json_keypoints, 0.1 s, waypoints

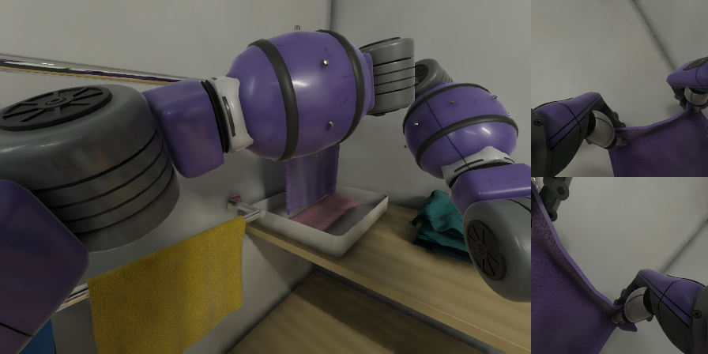R 792 -186 1406, 79 18 -59, 48 42 77, 0, tips 15 37 126, 24 49 125, 4 48 126, -10 43 56. L 660 -67 1406, 79 18 -59, -49 -42 -77, 0, tips 13 -38 126, 25 -48 125, 5 -50 126, -10 -43 56. Base. Head 0 15. Camera 166 0 1397, 97 0 -26, 0 -100 0
{"right": {"points": [697.9, -207.3, 1477.1, 787.4, -190.2, 1398.4, 797.1, -181.9, 1413.7], "thumb": [15.3, 37.2, 126.5], "index": [23.7, 49.4, 125.4], "middle": [4.0, 48.1, 125.7], "ring": [-10.1, 42.8, 55.7]}, "left": {"points": [566.2, -88.1, 1476.9, 655.5, -71.1, 1398.0, 665.3, -62.8, 1413.3], "thumb": [13.4, -37.5, 125.9], "index": [24.7, -48.2, 125.0], "middle": [5.4, -50.3, 125.8], "ring": [-10.0, -42.8, 55.7]}, "base": [0.0, 0.0, 0.000], "head": [0.001, 0.262]}

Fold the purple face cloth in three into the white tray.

{"right": {"points": [698.3, -207.9, 1476.3, 788.4, -190.3, 1398.4, 798.0, -182.1, 1413.9], "thumb": [17.2, 62.8, 117.4], "index": [21.4, 42.2, 122.3], "middle": [4.9, 38.8, 120.5], "ring": [-10.1, 42.7, 55.8]}, "left": {"points": [566.4, -88.7, 1477.6, 655.5, -71.9, 1398.3, 665.7, -63.3, 1414.3], "thumb": [16.8, -61.2, 117.6], "index": [20.7, -39.2, 121.4], "middle": [5.7, -41.2, 120.7], "ring": [-9.9, -41.7, 56.7]}, "base": [0.2, 0.3, 0.000], "head": [0.001, 0.264]}
